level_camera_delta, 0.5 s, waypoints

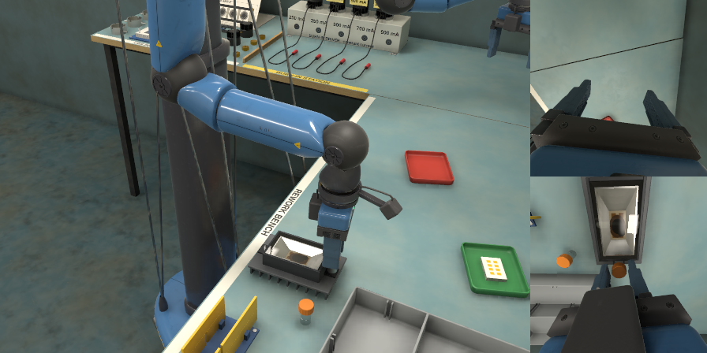R 120 642 688, 0 100 0, 29 0 96, 34. L 620 508 1263, 5 100 0, 65 -4 -76, 94. Base. Camera 712, 0 57 82, 100 0 0

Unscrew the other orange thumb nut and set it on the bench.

R500500500500501500466 L500500500 B500500500
